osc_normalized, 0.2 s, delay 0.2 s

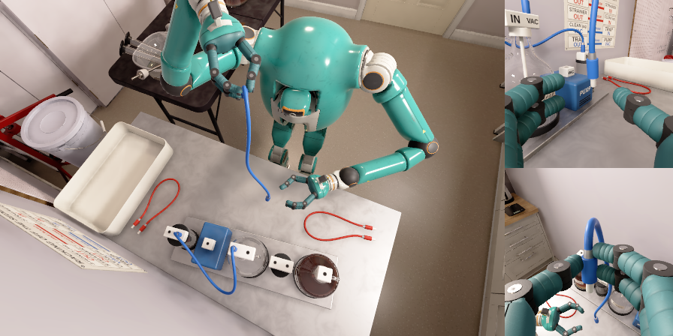R 446 -31 636, 68 63 -37, 68 -74 -1, 8, tips 0 -13 145, 12 11 146, -12 13 147. L 476 84 174, 61 -78 9, -79 -62 -1, 45, tips 0 32 146, 12 -30 147, -12 -31 146. Base. Camera 746 148 1006, -35 -24 -90, -37 92 -10

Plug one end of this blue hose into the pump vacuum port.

[0.000, 0.000, 0.000, 0.000, 0.000, 0.000, 1.00, 0.000, 0.000, 0.000, 0.000, 0.000, 0.000, 0.000, 0.000, 0.000, 0.011, -0.022, 0.009, -0.021, -0.003, 0.000, 0.30, 0.000, -0.013, 0.000, 0.000, 0.015, 0.000, 0.000, 0.013, 0.000, 0.000, 0.000, 0.000]
